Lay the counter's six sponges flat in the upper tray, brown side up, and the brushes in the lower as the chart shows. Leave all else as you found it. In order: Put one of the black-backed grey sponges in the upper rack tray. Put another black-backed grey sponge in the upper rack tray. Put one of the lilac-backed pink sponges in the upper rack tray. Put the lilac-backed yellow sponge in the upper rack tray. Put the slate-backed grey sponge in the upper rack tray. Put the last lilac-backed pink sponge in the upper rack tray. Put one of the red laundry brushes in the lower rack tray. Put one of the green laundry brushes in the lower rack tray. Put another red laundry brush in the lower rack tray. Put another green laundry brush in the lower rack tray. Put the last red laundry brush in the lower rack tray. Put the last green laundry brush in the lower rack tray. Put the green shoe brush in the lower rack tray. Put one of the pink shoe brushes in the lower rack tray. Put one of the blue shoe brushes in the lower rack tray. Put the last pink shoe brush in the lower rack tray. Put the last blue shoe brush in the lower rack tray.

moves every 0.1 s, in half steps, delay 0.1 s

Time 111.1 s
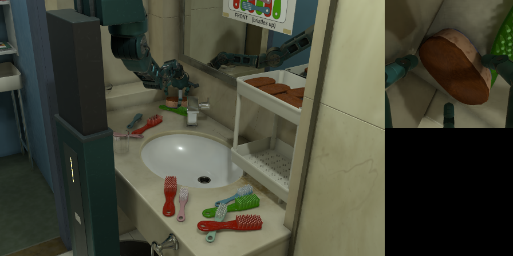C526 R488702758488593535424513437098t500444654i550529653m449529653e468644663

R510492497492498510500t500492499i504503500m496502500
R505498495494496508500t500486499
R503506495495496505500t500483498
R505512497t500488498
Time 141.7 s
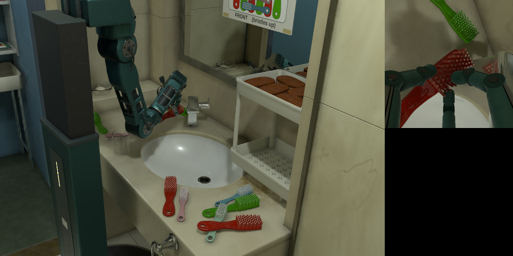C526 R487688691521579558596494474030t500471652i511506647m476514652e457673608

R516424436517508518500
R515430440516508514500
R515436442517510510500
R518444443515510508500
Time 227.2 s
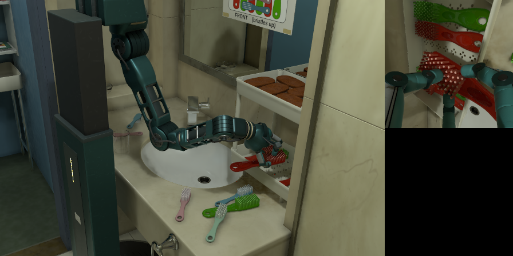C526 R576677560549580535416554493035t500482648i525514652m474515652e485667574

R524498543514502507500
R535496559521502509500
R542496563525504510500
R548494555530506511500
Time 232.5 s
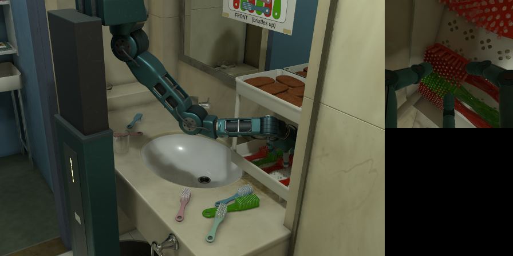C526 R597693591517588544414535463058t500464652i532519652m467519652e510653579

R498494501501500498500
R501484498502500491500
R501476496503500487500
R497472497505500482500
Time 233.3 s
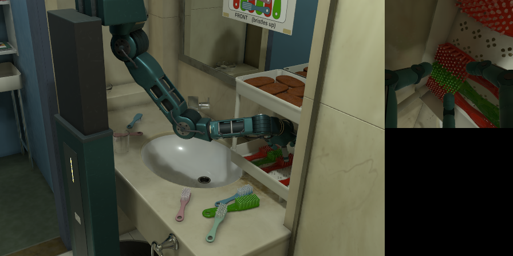C526 R597686591529584546420547464057t500464652i532519652m468518652e505657579

R487496481499498498500t500496500i502501500m497502500
R468490457497498495500t500495500i503502500m496502500
R452486436492498492500
R440482425489498490500
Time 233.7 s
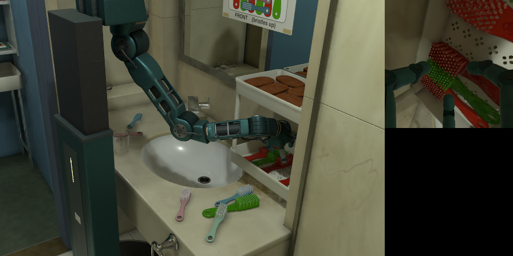C526 R592685584531584545421549462063t500460652i534520652m465520652e502658578

R434482418489500490500
R434484416487500491500
R440488423488502493500
R446492432491504496500
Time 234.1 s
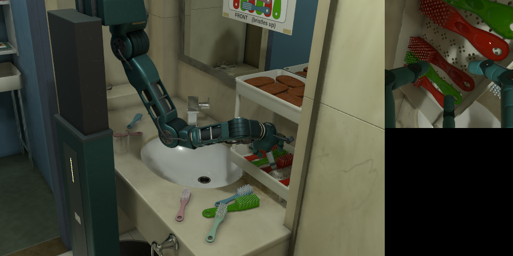C526 R579681567537585537425551458065t500459652i535520652m464521652e493663573

R446498432493506498500
R443504426493508498500
R435510420492512500500
R432512415492514502500
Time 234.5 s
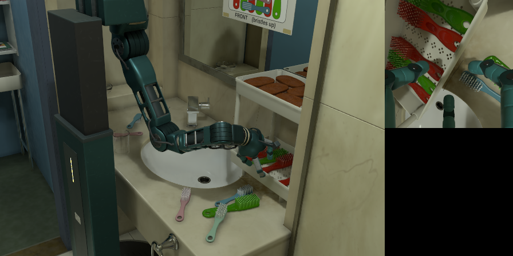C526 R566682551541586530424551459066t500459652i535520652m464521652e485665569

R434512418492514502500
R439512427492514502500
R454510446492512502500
R469508463494508502500
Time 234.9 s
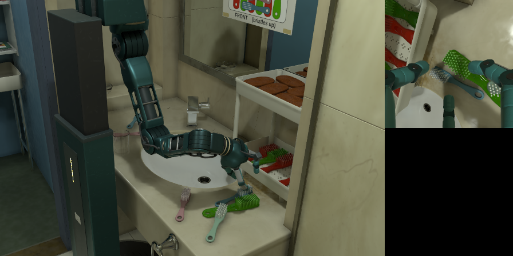C526 R552684534543588521420548465066t500459652i535520652m464521652e478667565

R485504481
hold
hold
hold
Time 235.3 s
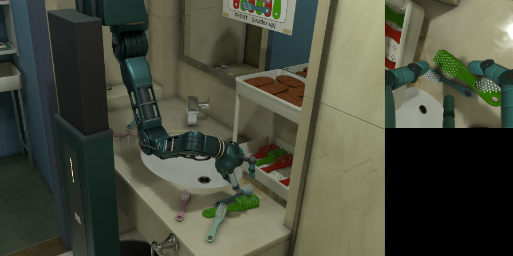C526 R550685530543588518419547466066t500459652i535520652m464521652e476667564

hold
hold
hold
R500498500
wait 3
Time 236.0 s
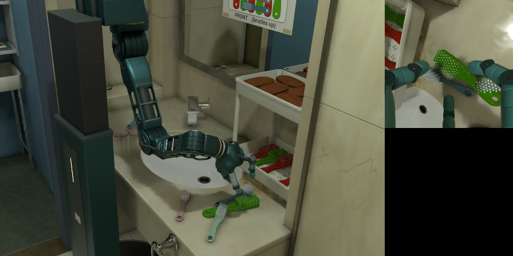C526 R550685530543588518419547466066t500459652i535520652m464521652e476667564

R493522514
R491544527
R498558532
R508562529
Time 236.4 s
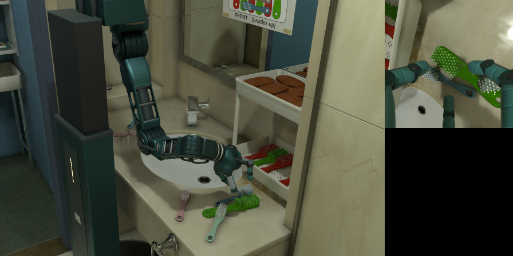C526 R549691534543588518419547466066t500459652i535520652m464521652e474669568

R516560521
R520552513
R519542509
R516532506
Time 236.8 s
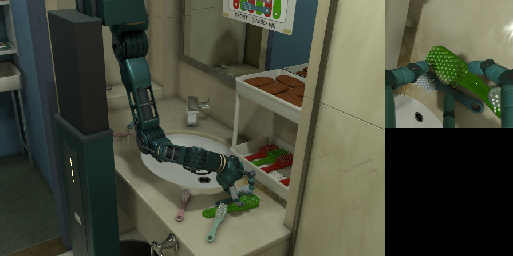C526 R552703538543588518418547466066t500459652i535520652m464521652e472671572

R509518504
hold
hold
hold
Rt500505500i495497500m505497500
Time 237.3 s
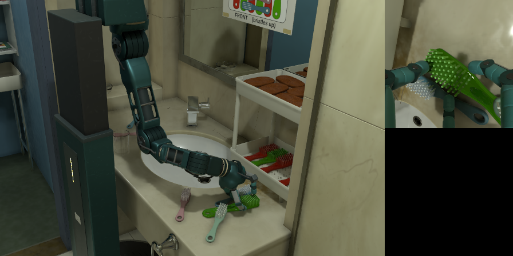C526 R554706539543588518419547466066t500459652i535520652m464521652e473671573

Rt500510500i491495500m510494500
Rt500511500i490494500m510494500
Rt500505500i497498500m503498500
Rt500504499i494497498m505497498
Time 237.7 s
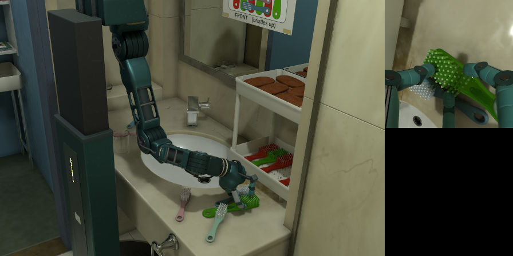C526 R554706539543588518419547466046t500469652i527516652m473516653e473671573

Rt500507498i489494496m511494496
Rt500512496i483490493m517490493
hold
Rt500505498
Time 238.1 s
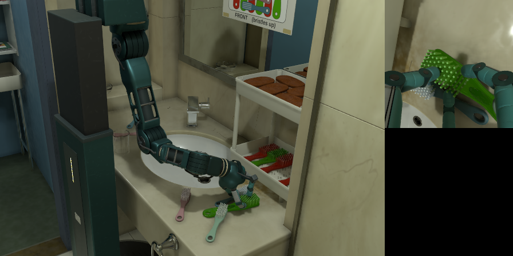C526 R554706539543588518419547466036t500478649i525514652m475514652e473671573

hold
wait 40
R492498502
R481496507
R474496511
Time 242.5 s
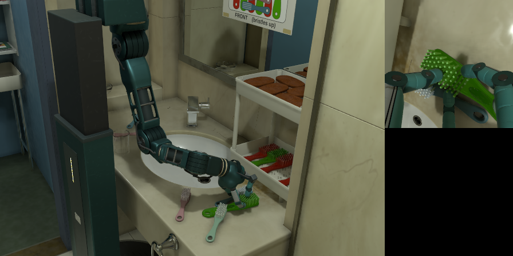C526 R553706539543588518419547466035t500481648i525514651m475514652e473671573

R470498512
R470498512
R472496512
R479490508
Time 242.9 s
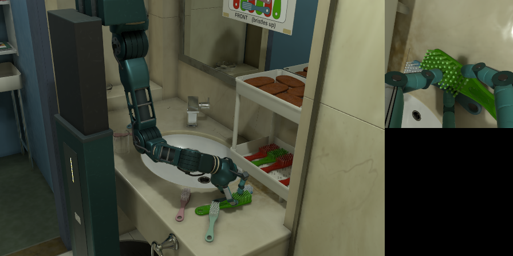C526 R546706542543588518419547466035t500481648i525514651m475514652e468673577

R486480504
R494470502
R497464503
R500454508499496498500
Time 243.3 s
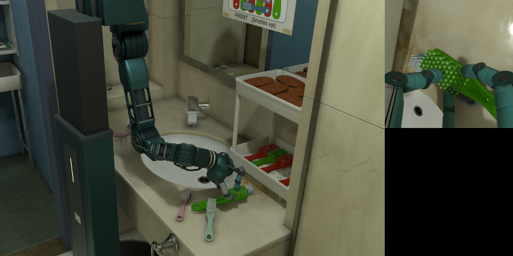C526 R544701543543588518419547466035t500481648i525514651m475514652e467674578

R508438512497490497500
R523428523495480495500
R545426536494468491500
R555438541493462489500
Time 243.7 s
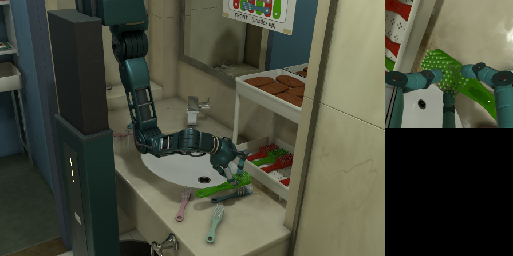C526 R547687547544588520424548456035t500481648i525514651m475514652e470672575

R554454539491462490500
R554470537492466492500
R552482540490470492500
R552490540488472493500
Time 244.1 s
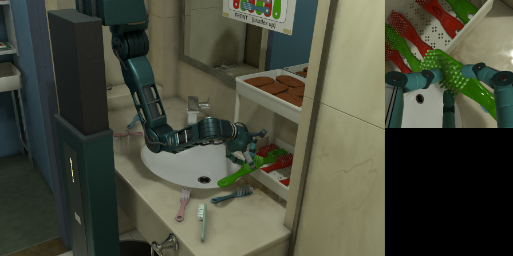C526 R559678555544586526443549434035t500481648i525514651m475514652e480668570

R555496541488472493500
R550498538488476495500
R539500531490480494500
R526500520493488496500
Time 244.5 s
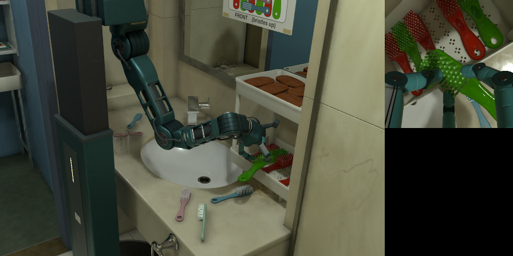C526 R570677564542587526459544420035t500481648i525514651m475514652e490664570

hold
hold
hold
hold
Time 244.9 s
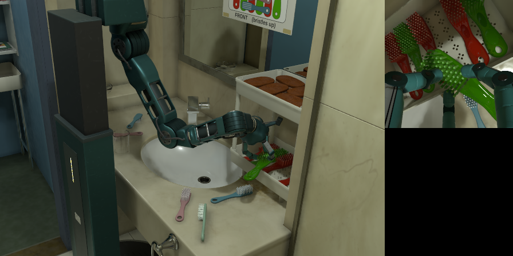C526 R572677565542587526462543418035t500481648i525514651m475514652e492662570

hold
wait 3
R500498500500498500500
hold
hold
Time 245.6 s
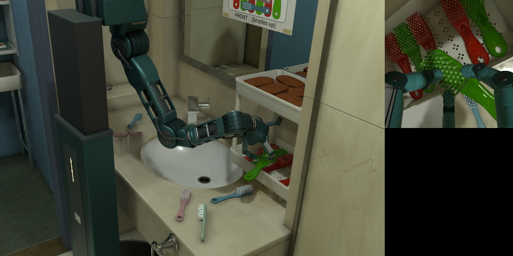C526 R572677565542587526462543418035t500481648i525514651m475514652e492662570

R516504512496494493500
R532506527490486484500
R543506536487482481500
R548506539486482479500
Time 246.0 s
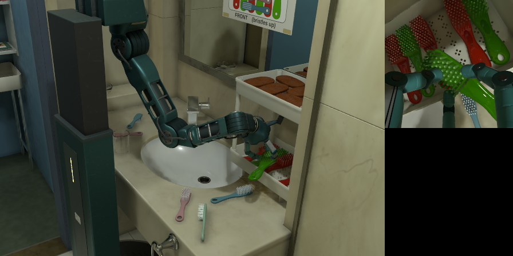C526 R576678568546585525469542415035t500481648i525514651m475514652e493662571

R551504542487482476500
R551502542490484478500
R548500541500492484500
R546500539510500491500
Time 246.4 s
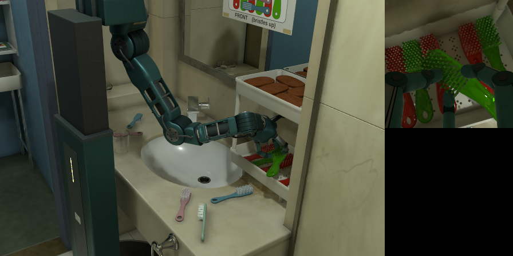C526 R587679577556579524487537408035t500481648i525514651m475514652e497661575

R537498529521508501500
R526498518527516509500
R517496510528520513500
R514496507528520513500
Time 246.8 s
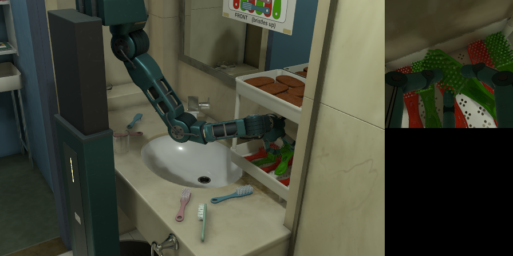C526 R596679583558576531483549414035t500481648i525514651m475514652e501659576

R513500501528522511500
R510504497528524511500
R509508495524526512500
R509510494520526513500
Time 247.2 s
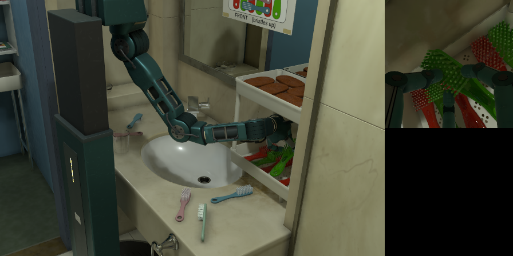C526 R598679584556574538465563431035t500481648i525514651m475514652e500659576

R508514492516526514500
R508518492512524513500
R508520492506522515500
R510524491500520516500
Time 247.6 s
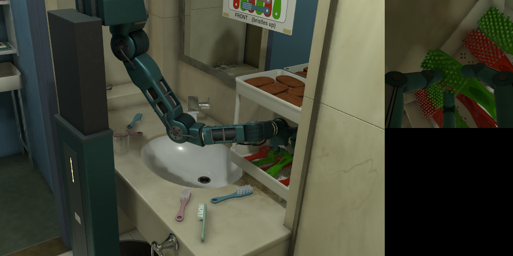C526 R600682582555574537446566448035t500481648i525514651m475514652e499661578

R511528493496518516500
R509530495495514514500
R505526497496508509500
R503520497497504505500
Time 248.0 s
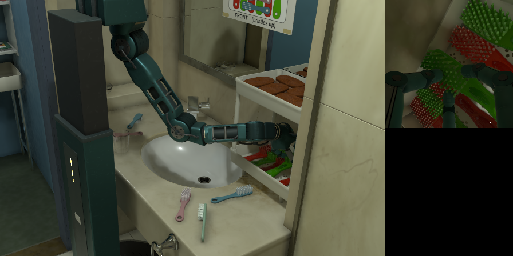C526 R602688581551581530432559455035t500481648i525514651m475514652e500660579

R499512498
hold
hold
hold
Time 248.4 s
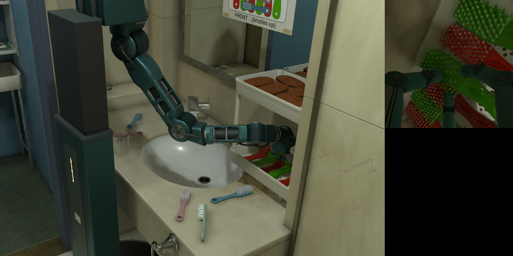C526 R603691580549582528430557456035t500481648i525514651m475514652e500660580

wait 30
Ri486492494
Rt500496501i490494496m510494496
Rt500488503i500500499m500500499
Rt500484504i506503501m494503501
Rt500487503i507504501m493504501
Ri507504501m494504501
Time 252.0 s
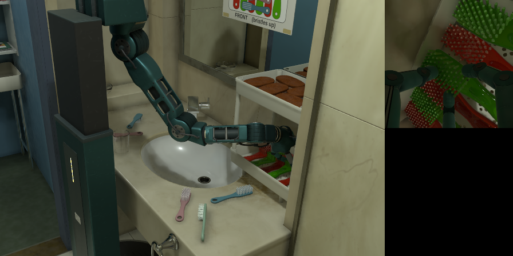C526 R603691580549582528430557456045t500470651i527516652m473516652e500660580

Ri503502500m497502500
hold
R500498500
R501488502i499500500
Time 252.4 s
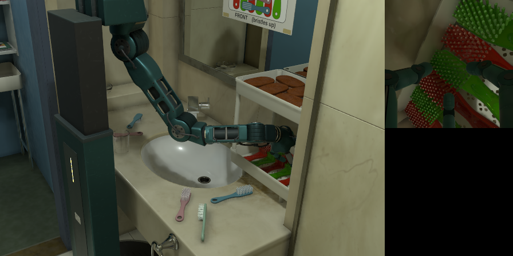C526 R603691580549582528430557456057t500464652i532519652m468518652e500660580

R502476501
R500470500
R500472500
R500482500
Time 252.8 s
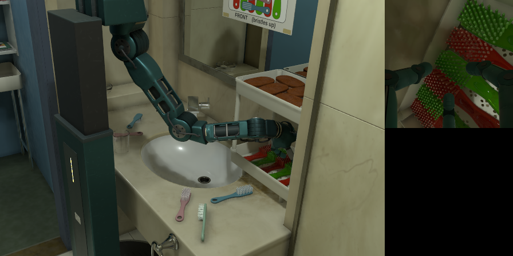C526 R603686580549582528430557456057t500464652i532518652m468519652e501660579

hold
R500498500
hold
R497498497
R481496482499500498500
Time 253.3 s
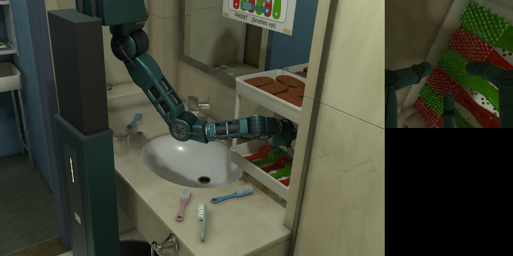C526 R603684580549582528430556456057t500464652i532518652m468519652e501660579

R461494463501500496500
R437492444502500493500
R424490432502500491500
R421490430502502491500
